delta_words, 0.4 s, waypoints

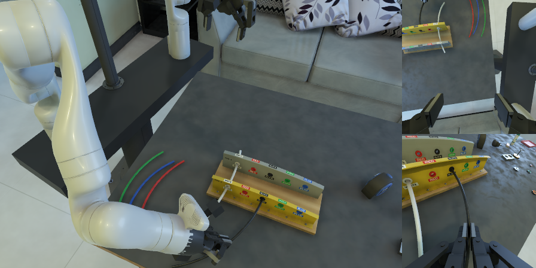R 44 683 258, 66 73 18, 48 -22 -85, 5. L 55 392 686, -7 100 -5, -85 -4 52, 85. Camera 741, 0 76 65, 100 1 0

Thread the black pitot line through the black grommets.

R away 1 close 5
